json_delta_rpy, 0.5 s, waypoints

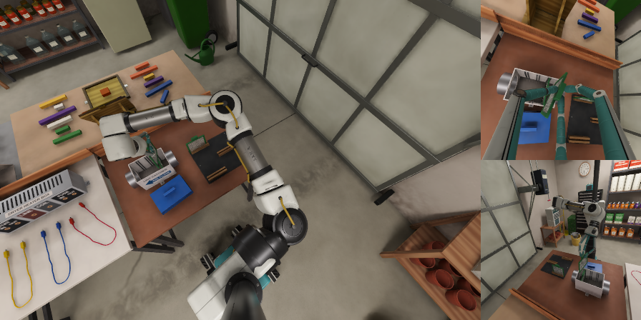R 672 -25 1093, 50 -23 -84, -38 -92 3, 14, tips 0 -13 201, 12 7 201, -11 7 201. Camera 43 -46 1889, 33 -29 -90, -65 -76 0

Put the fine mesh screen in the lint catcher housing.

{"arm": {"position": {"x": 36.6, "y": 99.1, "z": -21.5}, "rotation": {"roll": 0.8, "pitch": 0.0, "yaw": 15.0}, "grip": 0.00, "thumb": {"thumb_x": 0.0, "thumb_y": 7.7, "thumb_z": -2.2}, "index": {"index_x": -5.1, "index_y": -5.6, "index_z": -2.1}, "middle": {"middle_x": 5.1, "middle_y": -5.2, "middle_z": -1.9}}}
